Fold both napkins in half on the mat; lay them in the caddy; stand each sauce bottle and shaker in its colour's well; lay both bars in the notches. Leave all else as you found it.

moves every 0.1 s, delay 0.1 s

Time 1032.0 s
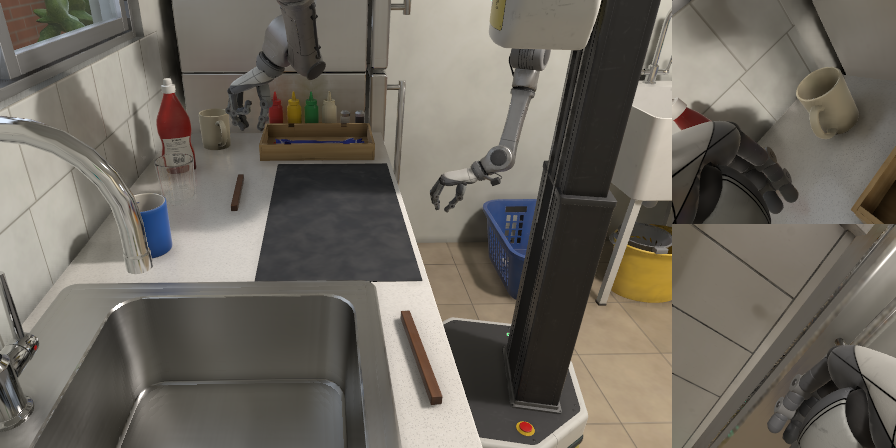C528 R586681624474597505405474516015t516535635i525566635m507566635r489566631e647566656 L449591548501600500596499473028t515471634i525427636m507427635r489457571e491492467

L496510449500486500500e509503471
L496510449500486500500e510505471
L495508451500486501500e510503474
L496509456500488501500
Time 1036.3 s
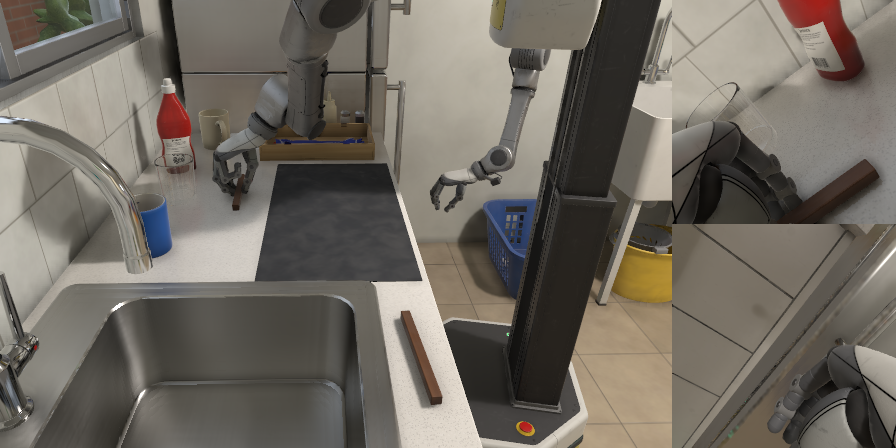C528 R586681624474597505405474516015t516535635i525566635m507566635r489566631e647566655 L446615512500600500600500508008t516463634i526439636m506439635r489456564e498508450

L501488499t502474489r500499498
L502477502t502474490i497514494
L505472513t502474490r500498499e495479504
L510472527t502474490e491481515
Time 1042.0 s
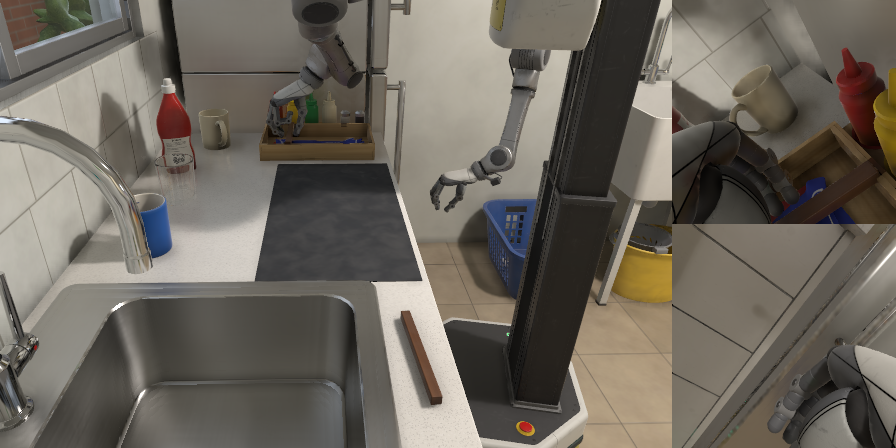C528 R586681624474597505405474516015t516535635i525566635m507566635r489566631e647566656 L468606585500600503600500503024t515469634i526429636m506430635r489457571e493513505

L501477495t500502500i500498500m500498500
L504476480t499503500i500497500m500496500
L506482464e493484469
L507490453e494485461
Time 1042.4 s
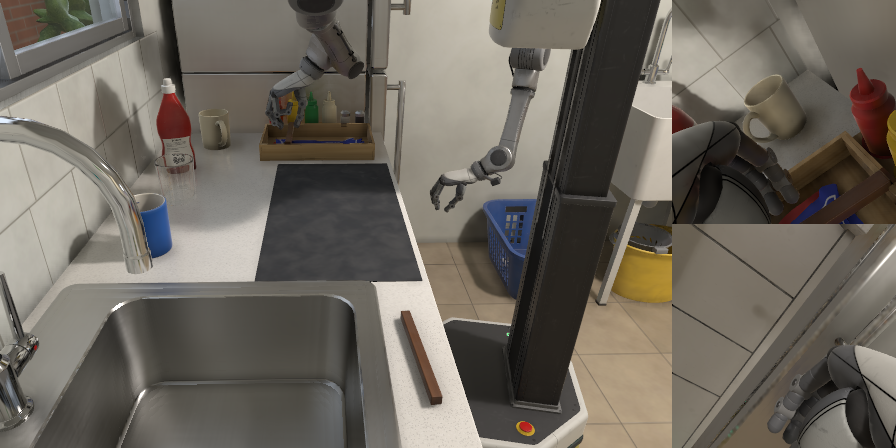C528 R586681624474597504405474516015t516535635i525566635m507566635r489566631e647566655 L468598581500600503600500503027t515471634i526427636m506428635r489457571e491507500

L508496448e497490457
L509498446499500500500e500494455
L509498447e502492456
L509500446499500499500e505493453
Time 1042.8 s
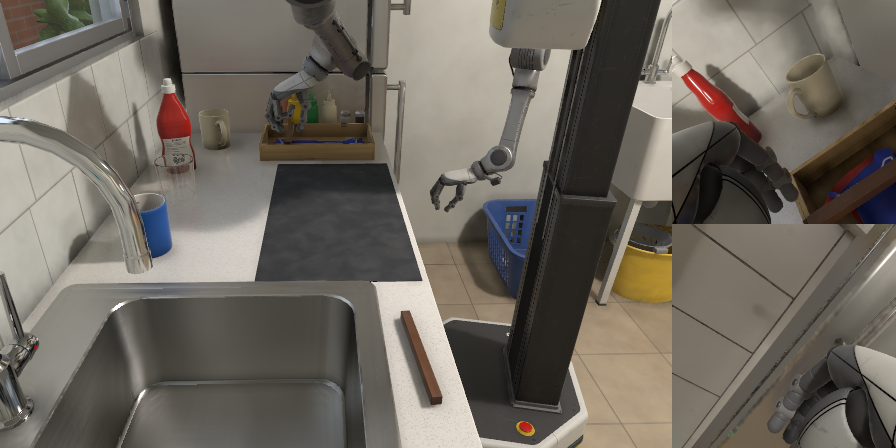C528 R586681624474597505405474516015t516535635i525566635m507566635r489566631e647566655 L472595560499600504600501503030t515472634i526426636m506426635r489457571e490502481

L508500446e508493452
L508500446e510491454
L509499447e513491454
L509499447e516491454
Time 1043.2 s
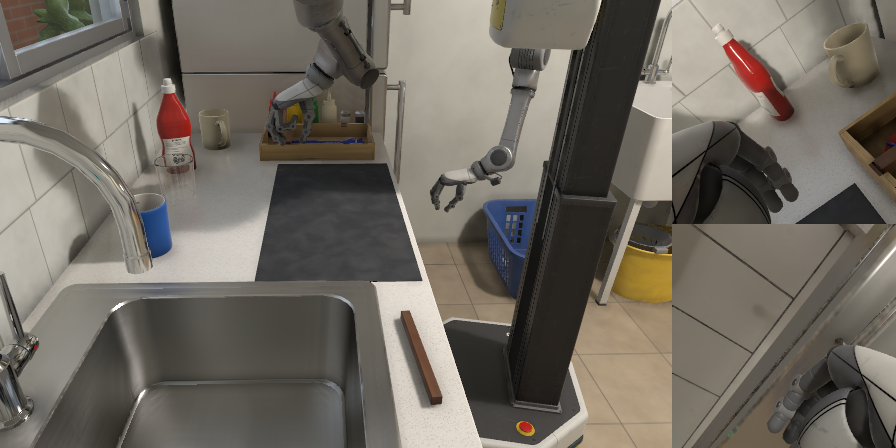C528 R586681624474597505405474516015t516535635i525566635m507566635r489566631e647566656 L475595537500600503600500502030t515472634i526426636m506426635r489457571e493499461

L508500447499501500500
L508500447
L509500447e525490456
L509500447e527489459
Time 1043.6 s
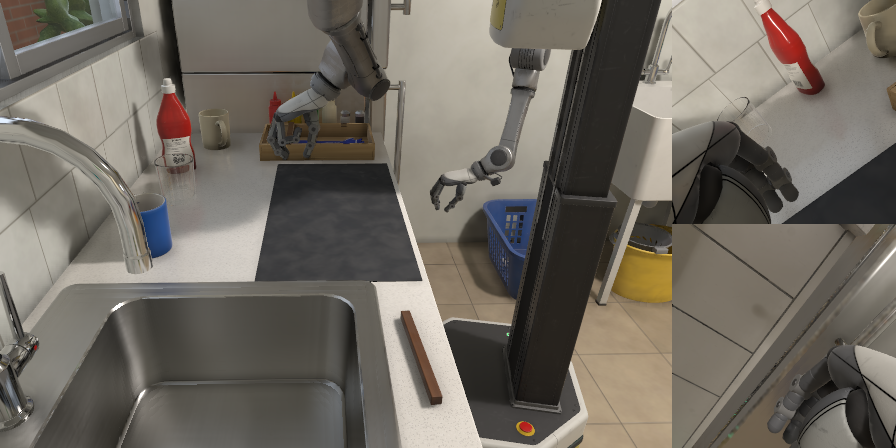C528 R586681624474597505405474516015t516535635i525566635m507566635r489566631e647566655 L479595514499600502600501501030t515472634i526426636m506426635r489457571e502496440

L509500449e529489460
L509501448499500499500e533490460
L509501448e540495459
L509501448e542493461
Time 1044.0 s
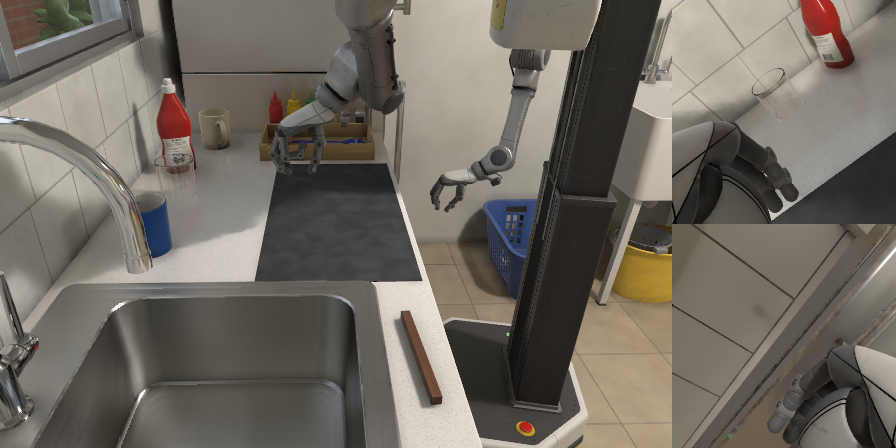C528 R586681624474597505405474516015t516535635i525566635m507566635r489566631e647566656 L483595491500600501600500501030t515472634i526426636m506426635r489457571e516491421

L509501448e540487467
L509501448e537484474
L509502449500501500500
L509502449
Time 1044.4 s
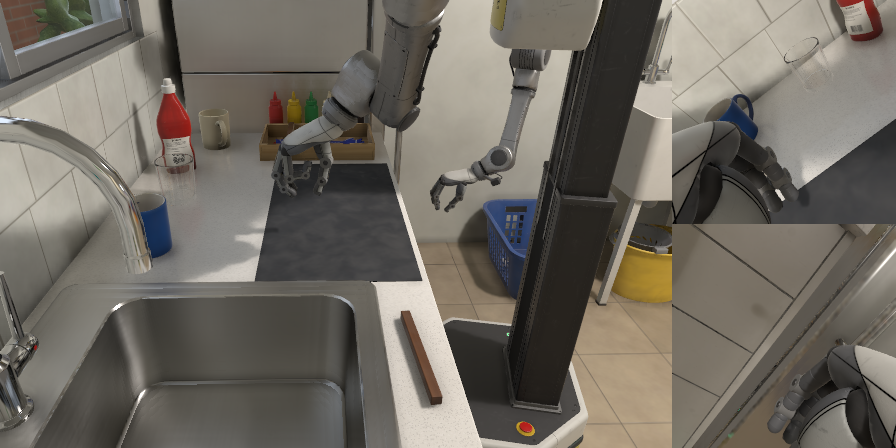C528 R586681624474597505405474516015t516535635i525566635m507566635r489566631e647566656 L487596468500600501600500501030t515472634i526426636m506426635r489457571e534486407

L509502448
L509502448499500500500
L510502449
L509502452
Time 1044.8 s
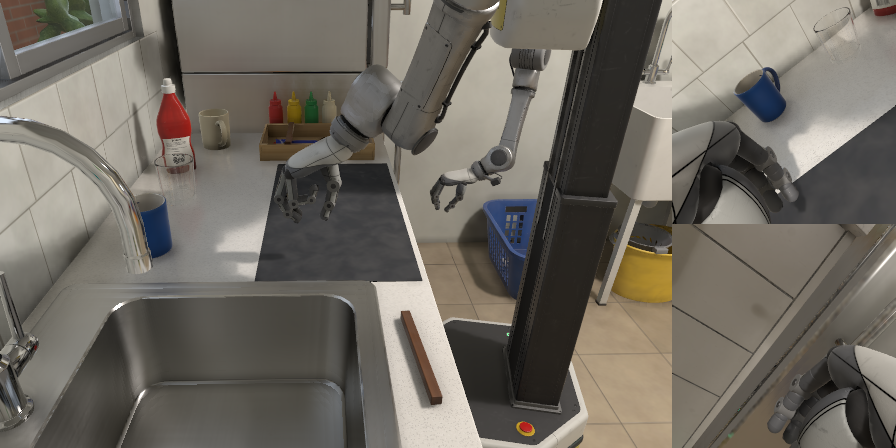C528 R586681624474597505405474516015t516535635i525566635m507566635r489566631e647566656 L491598445500600500600500500030t515472634i526426636m506426635r489457571e549480400

L509502455
L507501465
L505500476
L503500489
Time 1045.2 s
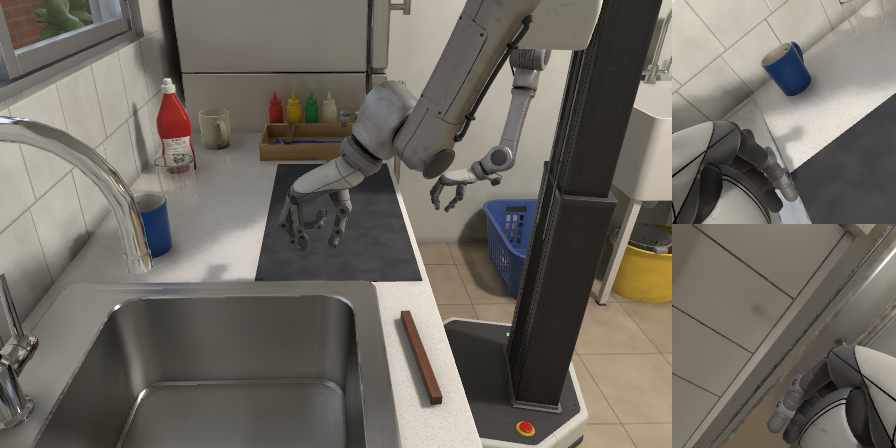C528 R586681624474597505405474516015t516535635i525566635m507566635r489566631e647566656 L494599426500600500600500500030t515472634i526426636m506426635r489457571e559477397

hold
hold
hold
hold
hold
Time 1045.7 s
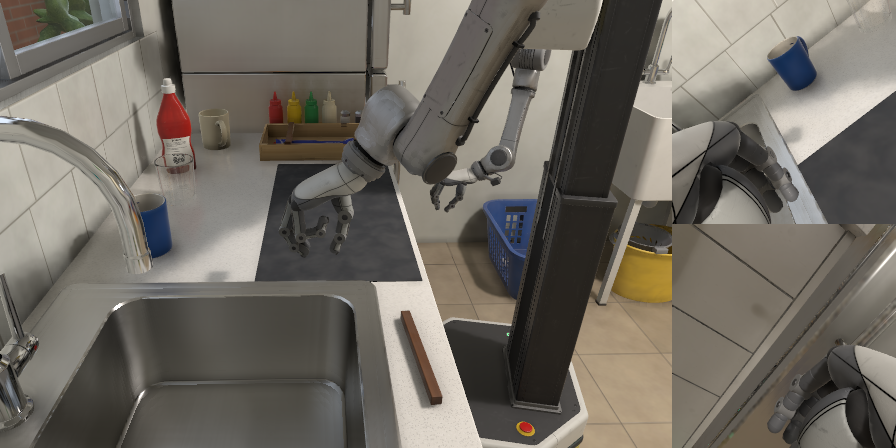C528 R586681624474597505405474516015t516535635i525566635m507566635r489566631e647566656 L495599423500600500600500500030t515472634i526426636m506426635r489457571e560477396

L501499502
Le495498502
L500499502
L500498502
hold
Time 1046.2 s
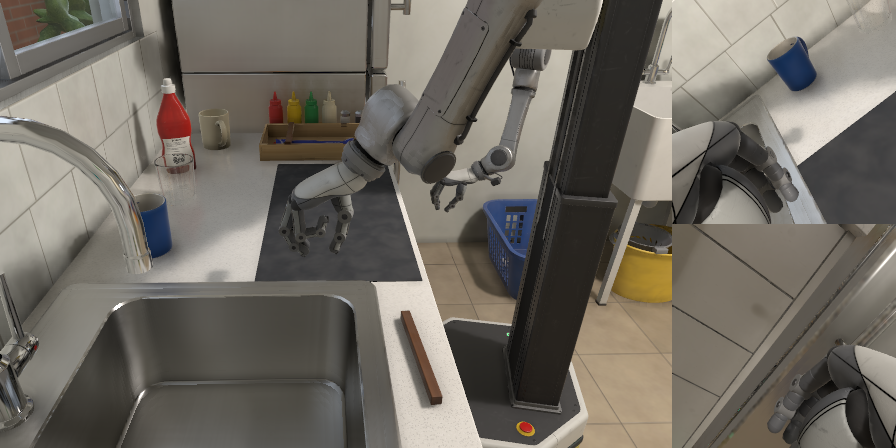C528 R586681624474597505405474516015t516535635i525566635m507566635r489566631e647566655 L494599424500600500600500500030t515472634i526426636m506426635r489457571e559476397

hold
B494505504
B484515512
B473525519
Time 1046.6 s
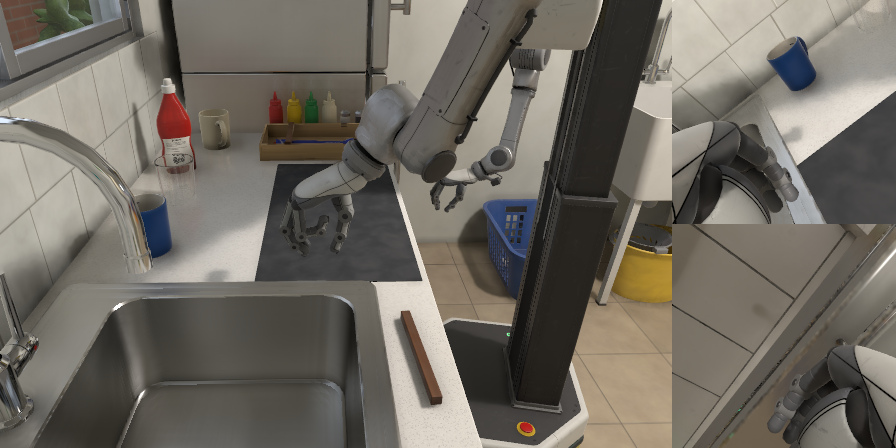C528 R586681623474597504405474516015t516535635i525566635m507566635r489566631e647566655 L495599423501600500600499501030t515472634i526426636m506426635r489457571e560476396

B465532524
B462535526
B464533525
B470527520
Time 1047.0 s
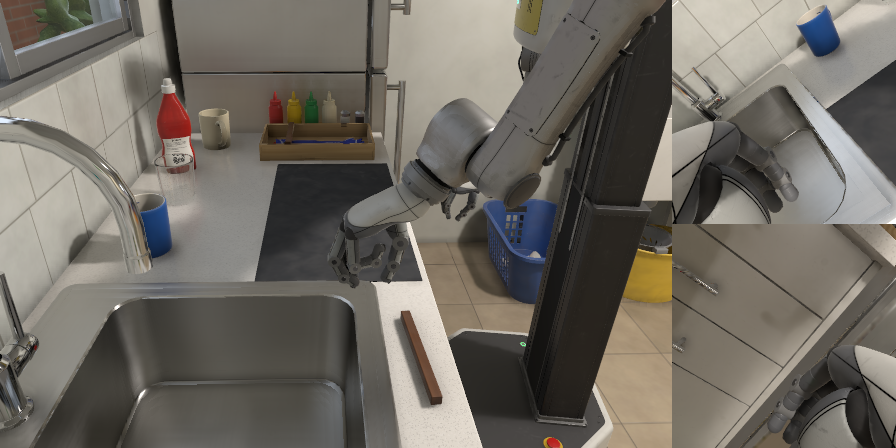C528 R593680605474596503404474509015t516535635i525566635m507566635r489566631e652566642 L517599399500600500600500508030t515472634i526426636m506426635r489457571e582476377

B481518514
hold
hold
hold
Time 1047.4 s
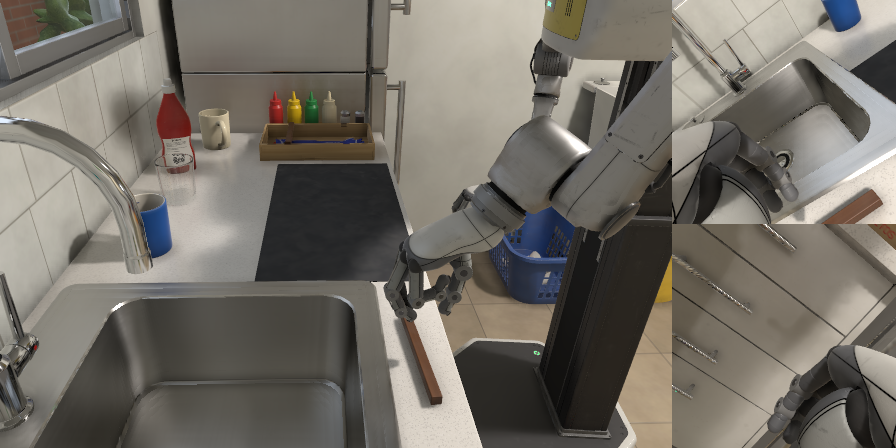C528 R598680594473596502404473505015t516535635i525566635m507566635r489566631e654566634 L531599385500600501599500512030t515472634i526426636m506426635r489457571e597476366

hold
hold
hold
hold
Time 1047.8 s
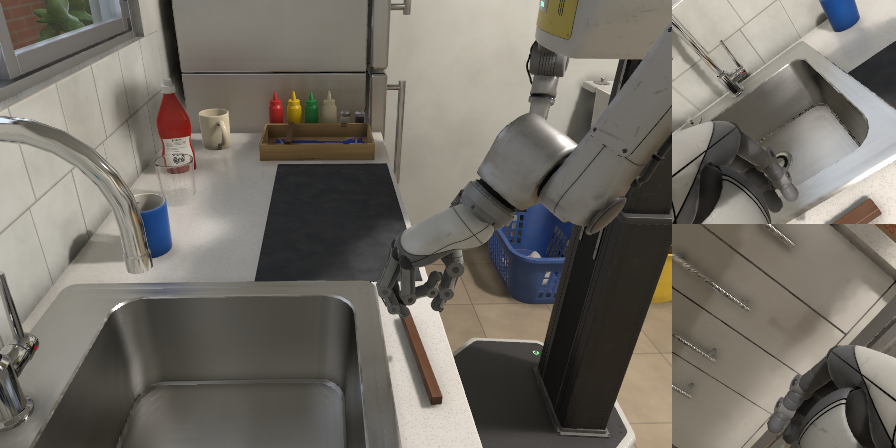C528 R597681595474597502404474505015t516535635i525566635m507566635r489566631e654566634 L529599386501600500599499512030t515472634i526426636m506426635r489457571e596476367

hold
hold
hold
L500510502
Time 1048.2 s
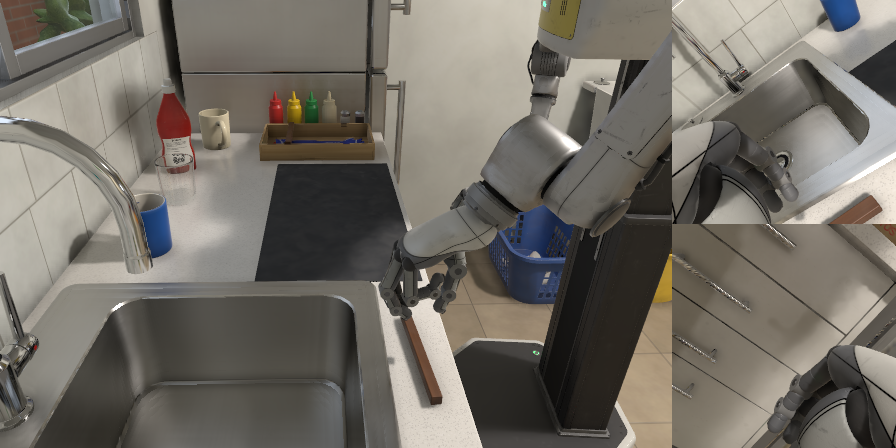C528 R597681595474597502404474505015t516535635i525566635m507566635r489566631e654566634 L530599386500600500599500512030t515472634i526426636m506426635r489457571e596476366

L500521503
L500527503
L500528502
L501524502
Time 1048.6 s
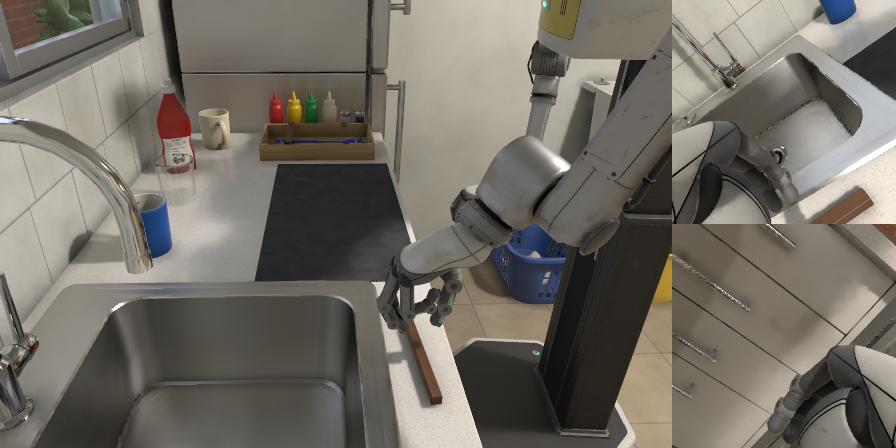C528 R597681595474597502404474505015t516535635i525566635m507566635r489566631e654566634 L529607387500600500599500512030t515472634i526426636m506426635r489457571e592482367

L501516501
L501507501
L501501501
hold
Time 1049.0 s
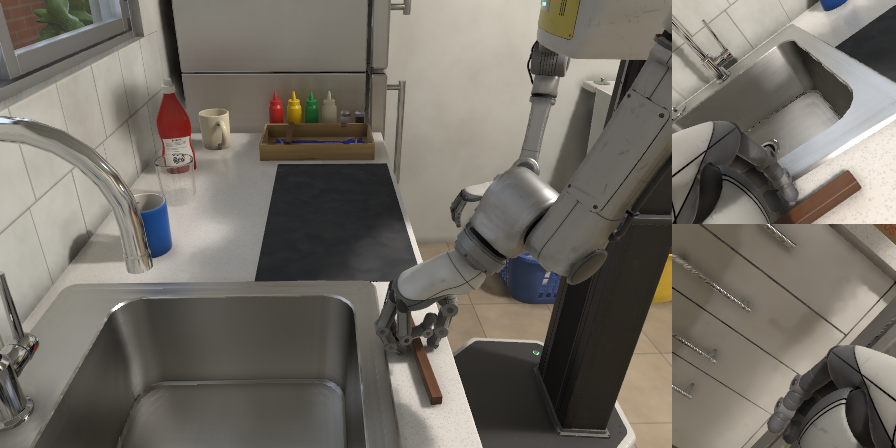C528 R597681595474597502404474505015t516535635i525566635m507566635r489566631e654566634 L529615387501600500599499512030t515472634i526426636m506426635r489457571e588489367

Lt500498500i500502500m500502500
Lt501495500i500506500m500505500
hold
Lt501496500i500506500m500505500
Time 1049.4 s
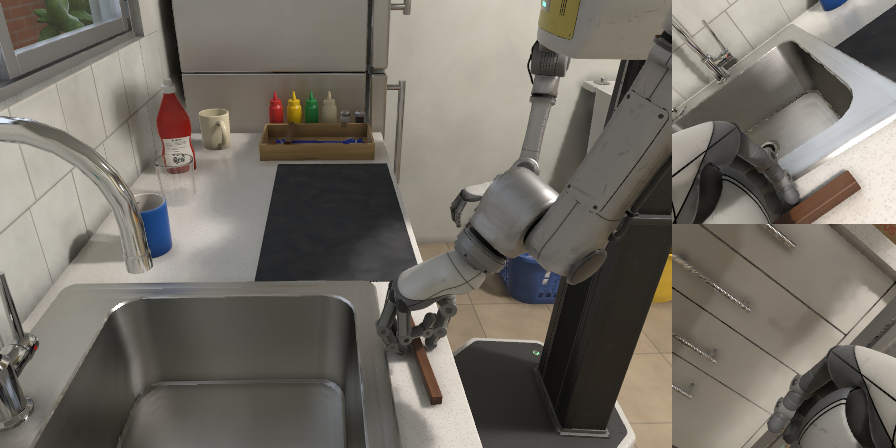C528 R597681595474597502404474505015t516535635i525566635m507566635r489566631e654566634 L529615387500600500599500512023t515469634i526430636m506429635r489457571e588489367

Lt501497500i500506500m500505500
Lt500497500i500506500m500505500
Lt501497500i500506500m500505500
Lt501496500i500507499m500505500
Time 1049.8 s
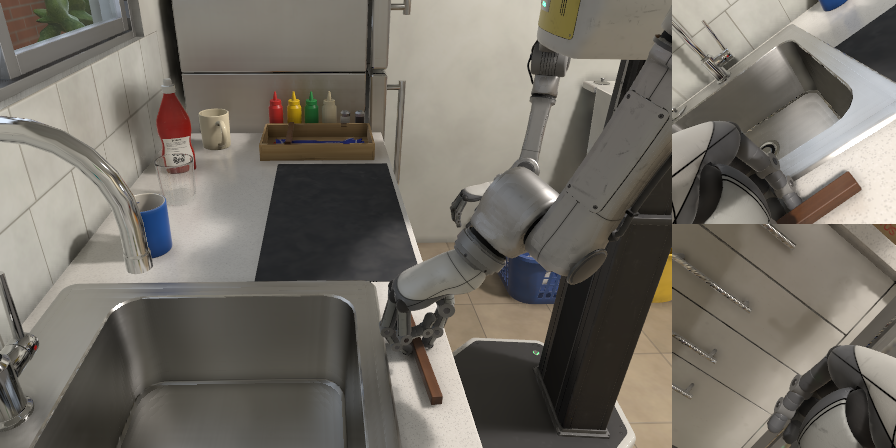C528 R597681595474597502404474505015t516535635i525566635m507566635r489566631e654566634 L529615387500600500599500512013t516465634i526437636m506435635r489457571e588489367

Lt500501500i500501499m500505500
Lt500499500i499502499m500501500
Lt501487497i498507498m500504498r500500499
Lt503476492i498512496m500508495r500500497
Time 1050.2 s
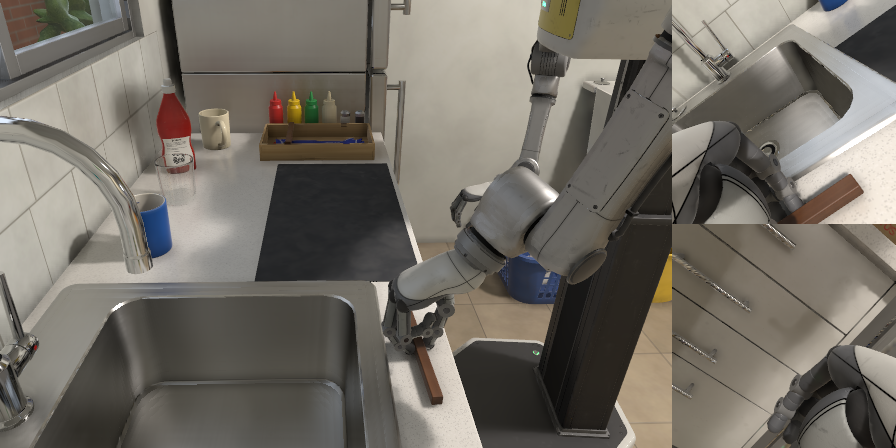C528 R597681595474597502404474505015t516535635i525566635m507566635r489566631e654566634 L529615387500600500599500512012t516466635i526439636m507438636r489457571e588489367

Lt503470488i497515494m499512493r500500497
Lt503471488i497515494m499512493r500500497
Lt503471489i496516494m499513494r500500497
Lt503472489r500500497
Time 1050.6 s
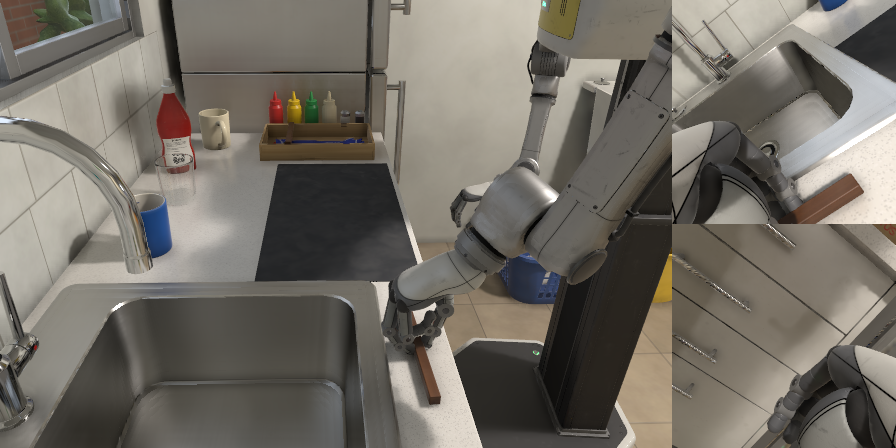C528 R597681595474597502404474505015t516535635i525566635m507566635r489566631e654566634 L529615387500600500599500512008t516464634i527440636m507439635r489456567e588489367

Lt503471488r500500497
L501497501t503471488m499513493r500499497
L501488501t503471488r500499497
L500477503t503472488
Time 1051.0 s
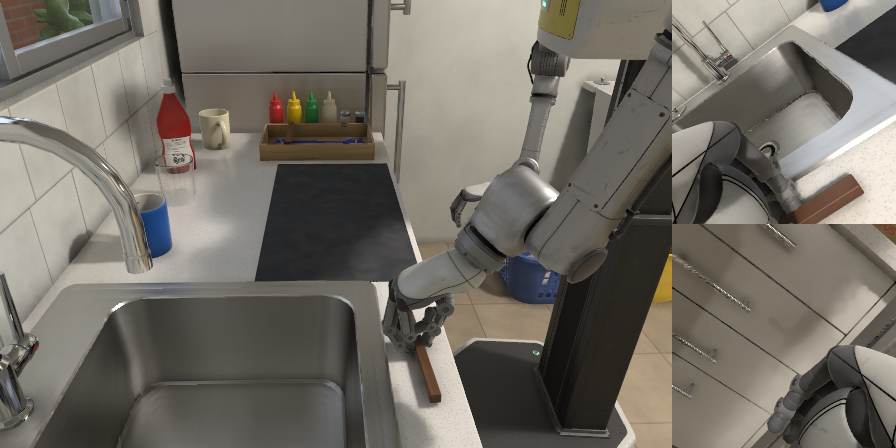C528 R597681595474597502404474505015t516535635i525566635m507566635r489566631e654566634 L529614387500600500599499512008t516464634i526440636m507439635r489456563e588488367

L497470513t503472488r500499498
L493469527t503472488
L488479540t503472488r500499499
L485491548t503472488r500499499
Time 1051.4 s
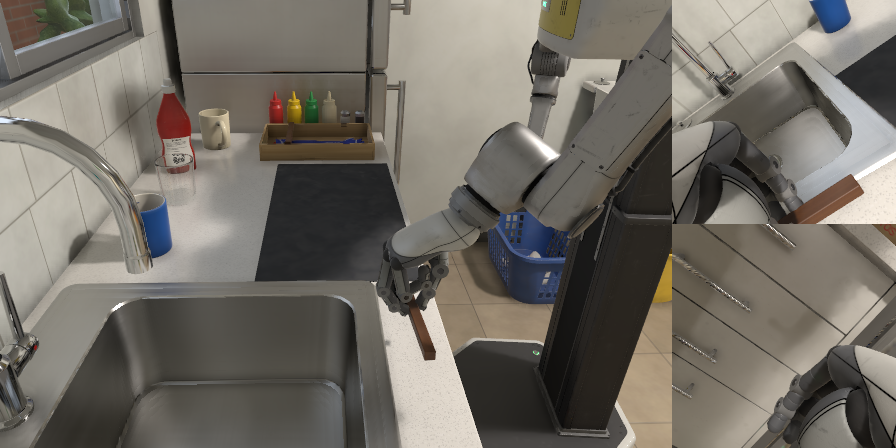C528 R597681595474596502404474505015t516535635i525566635m507566635r489566631e654566634 L526602395500600500599500512008t516464634i526440636m507439635r489455561e591481367

L484496550t503472488e468508509
L483496551t503472489
L483495551499501501500t503472489
L485496551t503472488
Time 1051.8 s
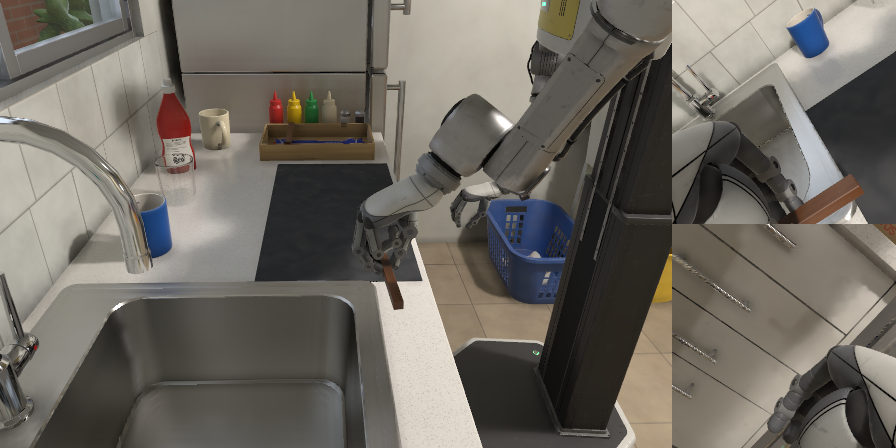C528 R597681595474597502404474505015t516535635i525566635m507566635r489566631e654566634 L518600417500600500599499512008t516464634i526440636m507439635r489454560e579484370

L485495551t503472488e461511518
L484495551t503472488e459511522
L485496552500501500500t502472488e460513525
L486496552t502472489e462513527
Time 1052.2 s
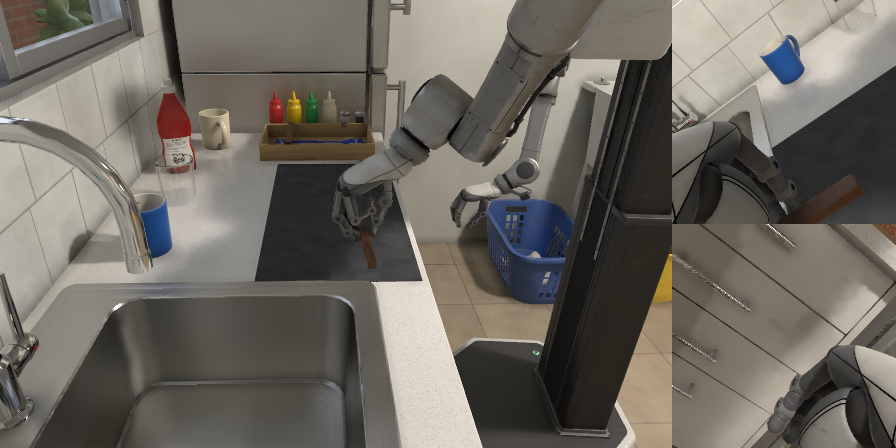C528 R597681595474597502404474505015t516535635i525566635m507566635r489566631e654566634 L511599439500600500599500511008t516464634i526440636m507439635r489454560e562490378

L488495551t502472489e462510530
L489496552t502472489e463512533
L490496552t502472489e465511535
L492496552t502472489e466510539
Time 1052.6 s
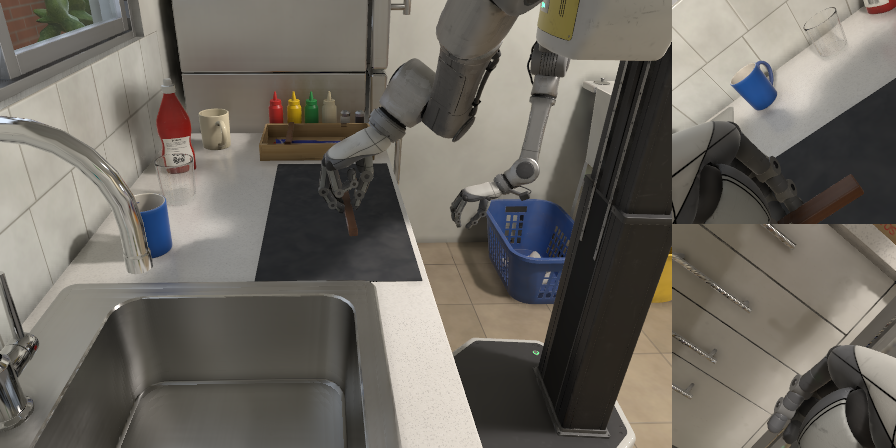C528 R597681595474597502404474505015t516535635i525566635m507566635r489566631e655566634 L505597462500600500599500510008t516464634i526440636m507439635r489454560e545495391

L493496552500501500500t502472489e469511541
L494497552t502472489e472510541
L495497552t502472489e474510544
L497497552t502472489e476508546
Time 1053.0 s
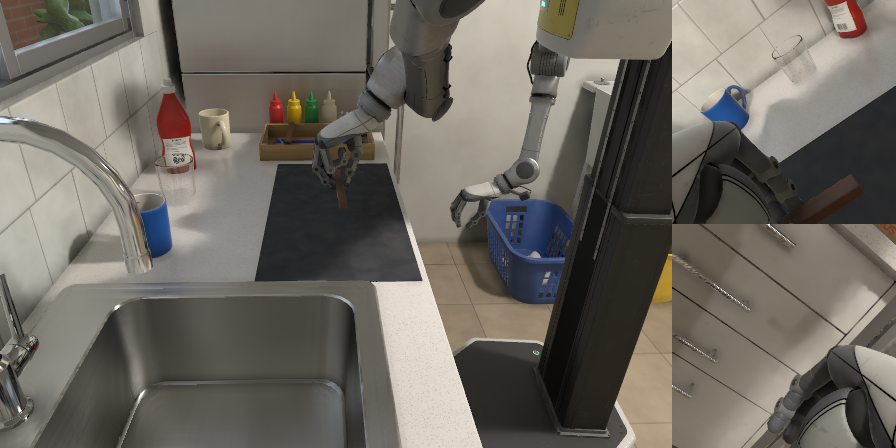C528 R597681595474597502404474505015t516535635i525566635m507566635r489566631e654566634 L501596485501600500600499509008t516464634i526440636m507439635r489454560e532500408

L499497553t502472489e479509547
L500497553500501501500t502472489e482508548
L501497552t502472489e486509546
L502497552t502472489e489510547
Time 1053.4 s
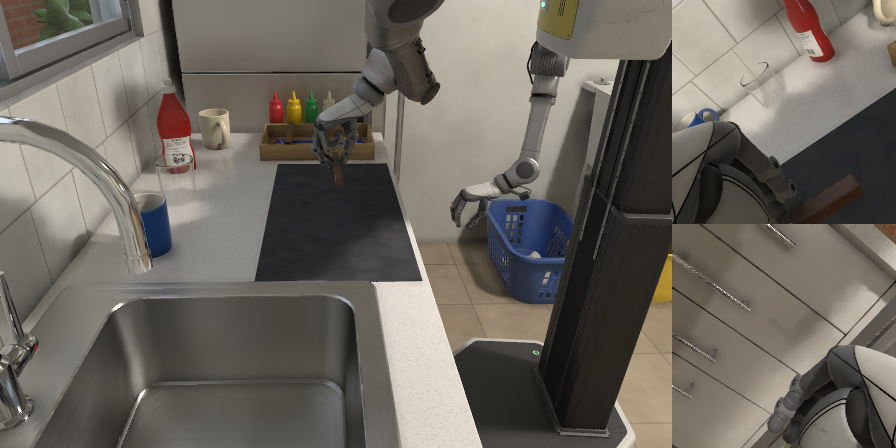C528 R597681595474597502404474505015t516535635i525566635m507566635r489566631e654566634 L500596508500600500600500509008t516464634i526440636m507439635r489454560e522503429

L503498552t502472489e491508549
L504498552t502472489e494507549
L505498551t502472489e497507548
L506497551t502472489e500507548
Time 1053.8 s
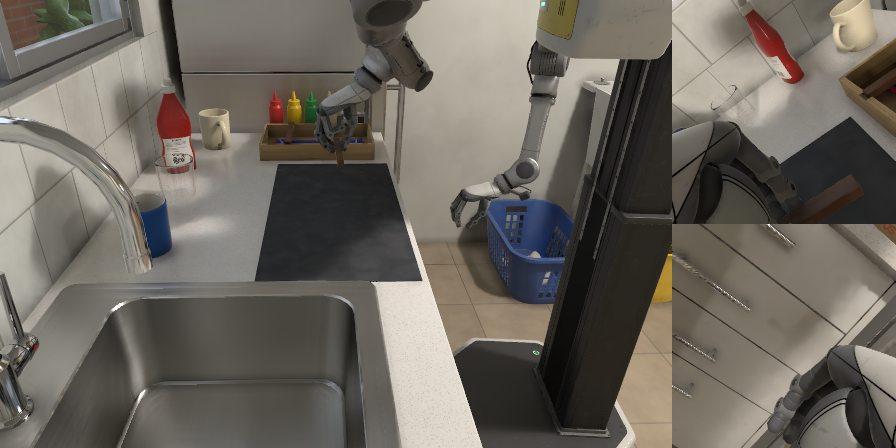C528 R597681595474597502404474505015t516535635i525566635m507566635r489566631e654566634 L501595532501600499600500509008t516464634i526440636m507439635r489454560e518507451

L506497551501501500500t502472489e503508548
L506498552t502472489e505506547
L506499551500501501500t502472489e508507549
L506497551t502472489e511506548
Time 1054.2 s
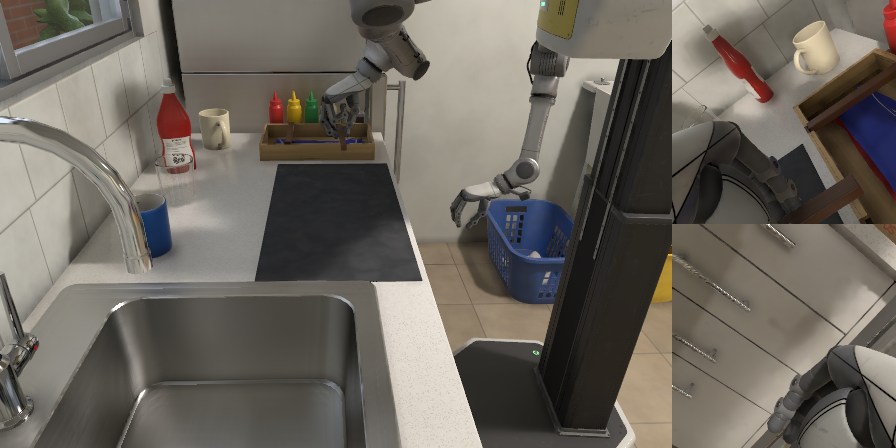C528 R597681595474597502404474505015t516535635i525566635m507566635r489566631e654566634 L503595555501600500600499508008t516464634i526440636m507439635r489454560e518510472

L506497551t502472489e514505547
L506498551t502472489e517505546
L505498549t502472489e520506545
L504498545501501501500t502472489e521505541
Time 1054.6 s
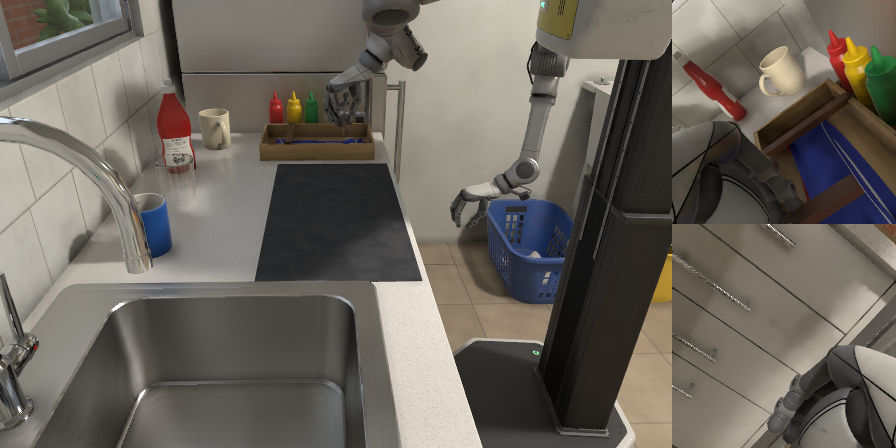C528 R597681595474597502404474505015t516535635i525566635m507566635r489566631e655566634 L505595578501600499600499508008t516464634i526440636m507439635r489454560e524512494

L504503531t502472489e518507530
L502507516t502472489e512507516
L501505505t502472489m499512494
Lt502472489
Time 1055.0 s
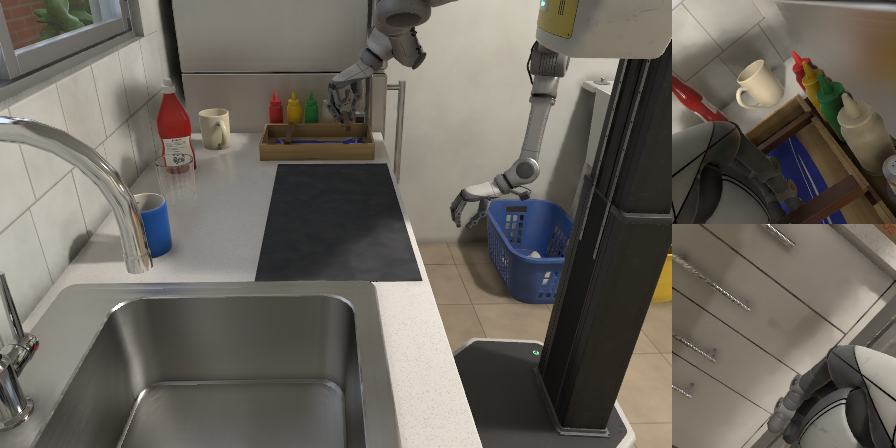C528 R597681595474597502404474505015t516535635i525566635m507566635r489566631e654566633 L506597591500600499600500507008t516464634i526440636m507439635r489454560e532515507

Lt502472489
Lt501472489
Lt501472489
Lt501472489
L500499498t501472489
L500499497t501472489
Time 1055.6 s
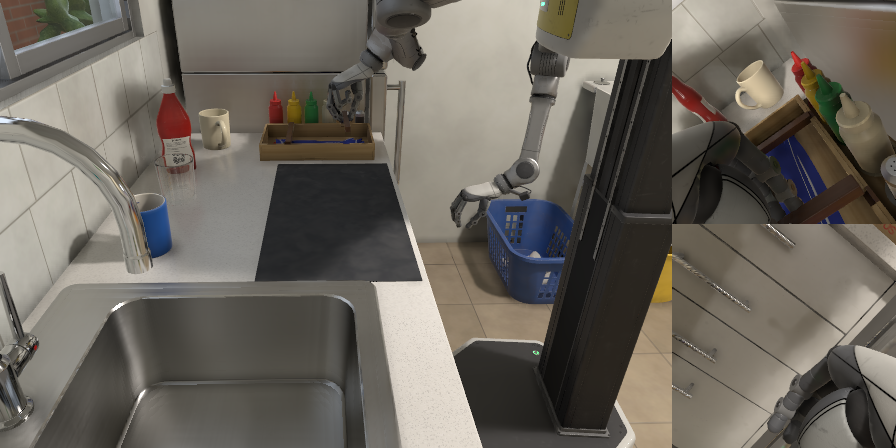C528 R597681595474597502404474505015t516535635i525566635m507566635r489566631e655566634 L506597591500600500600500507008t516464634i526440636m507439635r489454560e532515508

L501499497t501472489
Lt501472489
Lt501472489
Lt501472489
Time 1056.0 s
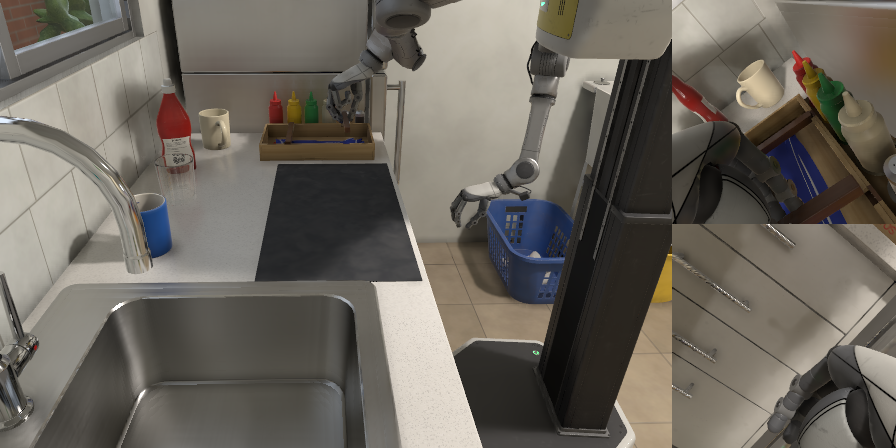C528 R597681595474597502404474505015t516535635i525566635m507566635r489566631e655566634 L505597590500600500600500507008t516464634i526440636m507439635r489454560e532516507

L501502499501500500500t501472489
L500509498502500500500t501472489
L500513498502500500500t501472489e505518497
L501513499t501472489e507520497
L501511499t501472489e507517500
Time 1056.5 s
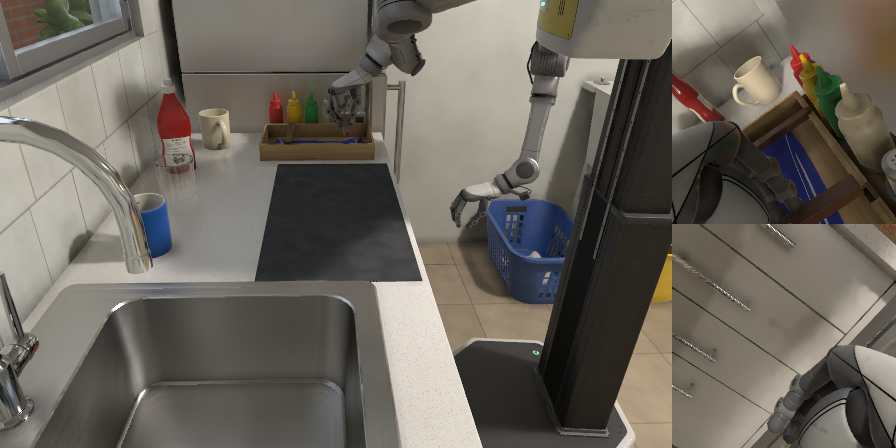C528 R597681595474597502404474505015t516535635i525566635m507566635r489566631e655566634 L505600590500600501600500507008t516464634i526440636m507439635r489454560e532519506

L501510499t501472489e505510501
L502508499t501472489
L501503499t501472489
Lt501472489
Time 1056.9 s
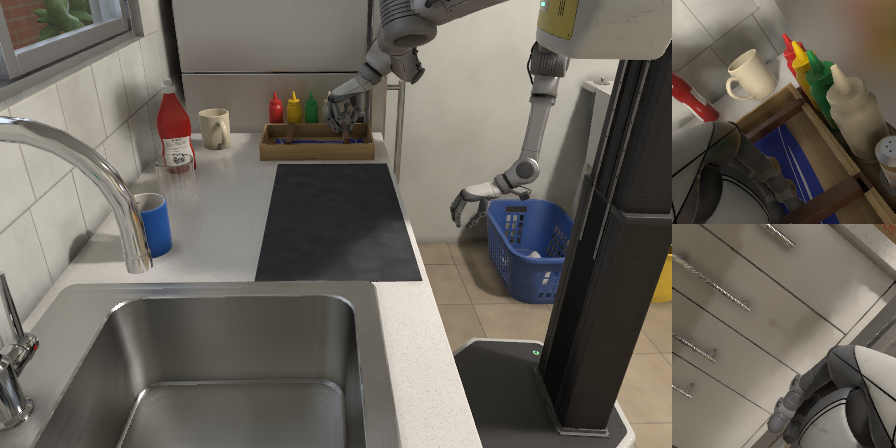C528 R597681595474597502404474505015t516535635i525566635m507566635r489566631e655566634 L505605590500600502600500507008t516464634i526440636m506439635r489454560e534524506

Lt501472489
Lt501472489
Lt501472489
L500503500t501472489
L500503501t501472489
Lt501471489
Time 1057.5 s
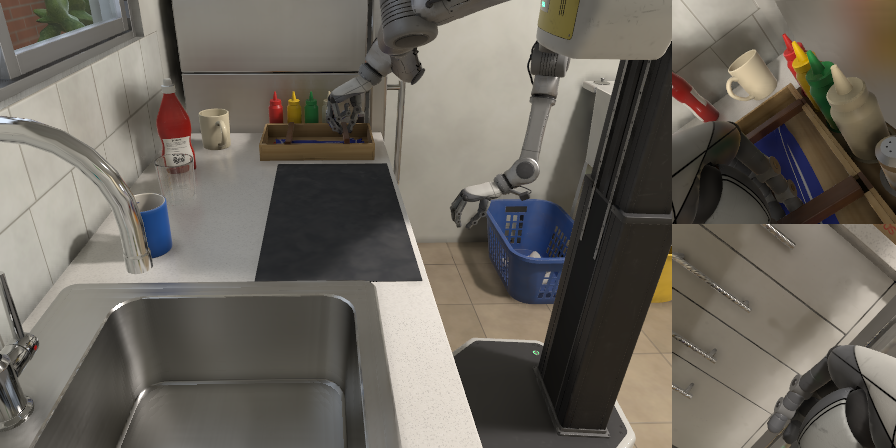C528 R597681595474597502404474505015t516535635i525566635m507566635r489566631e654566634 L505605590500600502600500507008t516464634i526440636m506440635r489454560e534524506

Lt500471489
L500501499t500471489
Lt500471488i497515494
Lt500483495i499508497m500506497
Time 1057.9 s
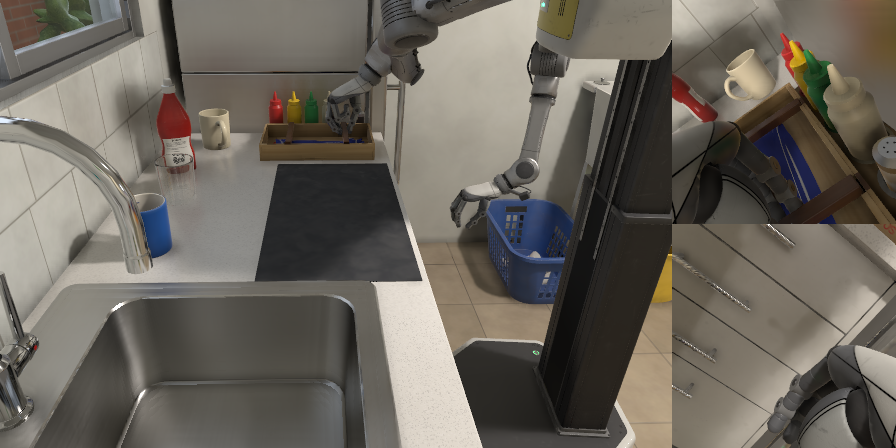C528 R597681595474597502404474505015t516535635i525566635m507566635r489566631e655566634 L505605591500600502600500507008t516465634i526441636m506440635r489454560e535524507

Lt500498500i500501500m500501500
Lt500501500i499499500m500499500
hold
Lt500500499i499499500m500499500
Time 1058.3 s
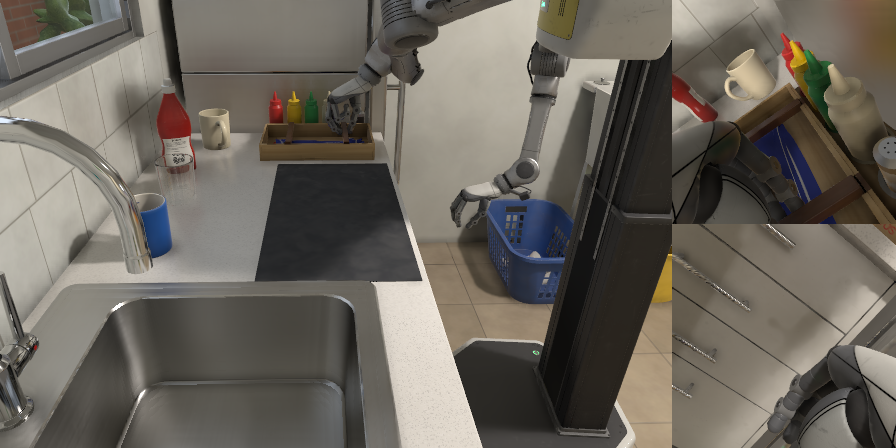C528 R597681595474597502404474505015t516535635i525566635m507566635r489566631e655566634 L505605591500600502600500507011t516467635i526439636m507439635r489454560e535525507

Li500499500m500499500
Lt500503500i500495500m500495500
Lt499506500i500490499m500492500r500502505
Lt499505500r500503507
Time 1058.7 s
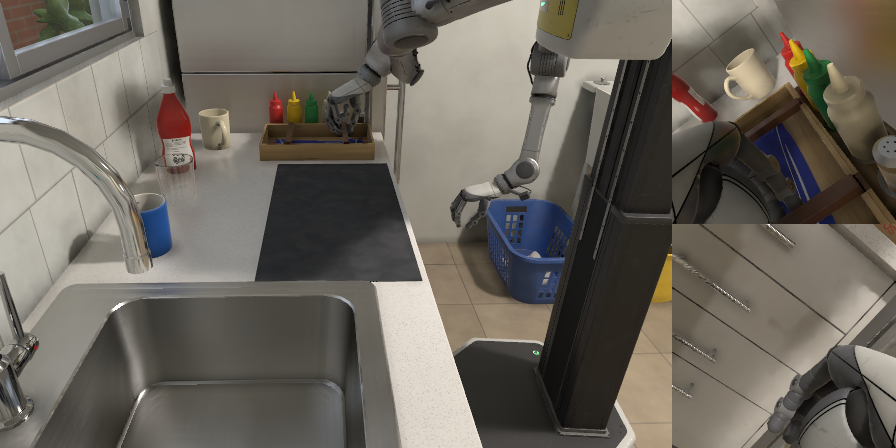C528 R597681595474597502404474505015t516535635i525566635m507566635r489566631e655566634 L505606591500600502600500507015t516468634i525437636m507436635r489454560e535525507

Lt500501500i500495500r500502508
Lt500498500i500499500r500500506
Lr500500504
Lt500498500
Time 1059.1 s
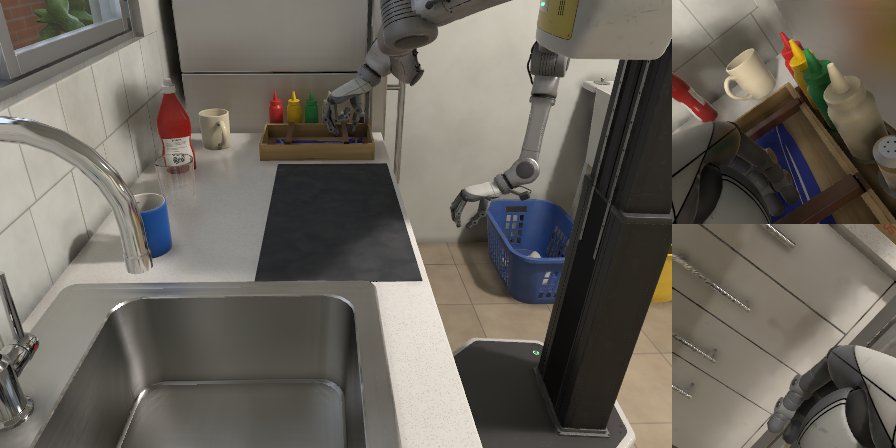C528 R597681595474597502404474505015t516535635i525566635m507566635r489566631e655566634 L505606591500600502600500507026t515471634i525429636m507430635r489457569e535525507

hold
hold
L501486499
L500474496t500502500i500499500m500498500
L497472481t499505500i500495500m500494500
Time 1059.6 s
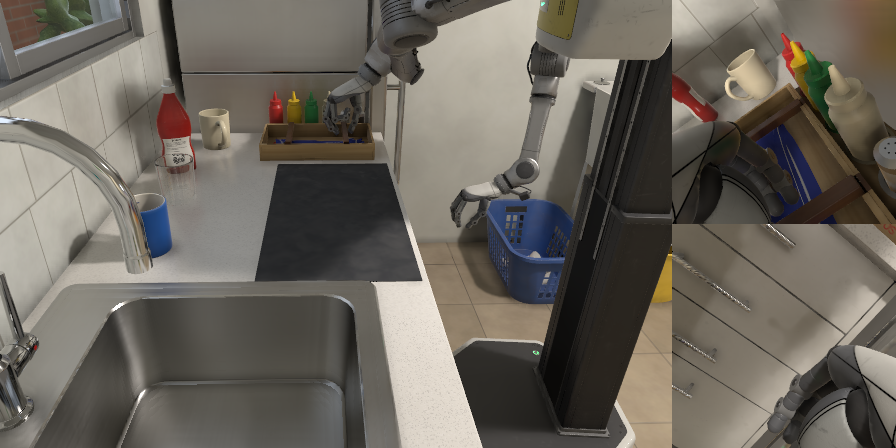C528 R597681595474597502404474505015t516535635i525566635m507566635r489566631e655566634 L505604591500600502600500507024t515469634i525429635m507430635r489457571e534524506

L492475464t499508500i500492500m500491500e477483467
L489482453t498510500i500490500m500490500e476483458
L487488447t498510500i500489500m500490500e479487454
L487491445499500499500t498510500i500490500m500491500e482489451
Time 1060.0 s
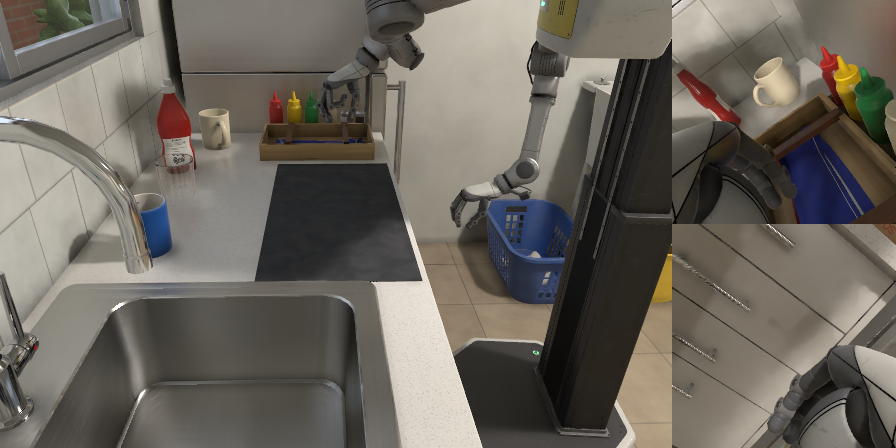C528 R597681595474597502404474505015t516535635i525566635m507566635r489566631e654566633 L502593578499600502600500507041t514477634i525421635m507420635r489457571e525516492

L487492445i500494500e486490451
L487492446498500500500e489488451
L488491446e492487452
L488492448e495488453
